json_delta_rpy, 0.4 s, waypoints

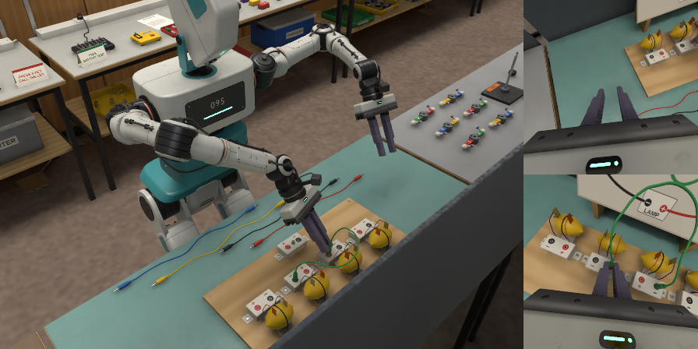R 556 45 66, 56 17 -81, 30 -96 0, 10. L 452 417 153, 55 -11 -82, -20 -98 0, 30. Base. Camera 1144 -640 1035, -61 49 -63, 64 77 -2

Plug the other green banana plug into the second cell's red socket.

{"right": {"position": {"x": -0.6, "y": -0.5, "z": -17.3}, "rotation": {"roll": -0.5, "pitch": 1.0, "yaw": 0.0}, "grip": 0.00}, "left": {"position": {"x": 0.6, "y": 0.3, "z": -0.4}}, "base": {"forward": 0.1, "left": 0.1, "turn_left": 0.0}}
